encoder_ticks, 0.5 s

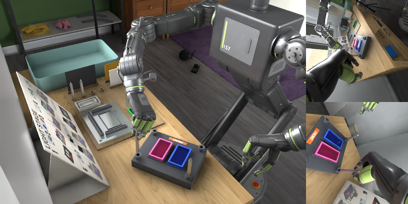R joints 85 14 -84 66 98 -50 -60, 606 60 929, 44 7 -90, -14 99 0, 1, tips 15 34 124, 16 56 125, 7 45 63, -10 43 56, -22 42 51. L joints 6 54 20 113 90 -87 -77, 419 362 934, 51 4 -86, -9 100 0, 12, tips 15 -28 124, 15 -65 125, 6 -43 74, -10 -40 66, -21 -39 60. Torso joints 370. Base. Camera 948 610 1567, -47 -64 -62, -81 59 1
3015,2205,1089,2802,3166,1484,1362,1,15,34,124,16,56,125,7,45,63,-10,43,56,-22,42,51,2114,2659,2281,3339,3075,1056,1170,12,15,-28,124,15,-65,125,6,-43,74,-10,-40,66,-21,-39,60,370,0,0,2048

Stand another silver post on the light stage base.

3004,2205,1092,2803,3164,1495,1359,0,17,45,121,18,45,121,7,45,63,-10,43,56,-22,42,51,2114,2659,2281,3339,3075,1056,1170,12,15,-27,125,15,-66,125,6,-43,74,-10,-40,66,-21,-39,60,370,0,0,2048
